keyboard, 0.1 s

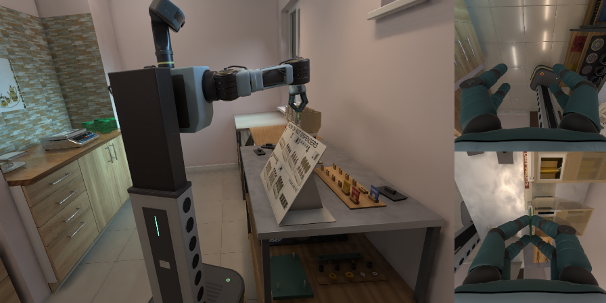R 355 200 1252, 6 100 0, 100 -6 1, 0, tips 19 -6 131, 19 8 131, -19 7 131, -19 -7 131. L -476 154 1570, 0 100 -1, 100 0 -2, 69, tips 19 43 131, 19 -43 131, -19 -43 131, -19 42 131. Base. Camera 494, -3 30 95, 100 9 0

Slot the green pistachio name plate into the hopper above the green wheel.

R> d1 f1 L> x1
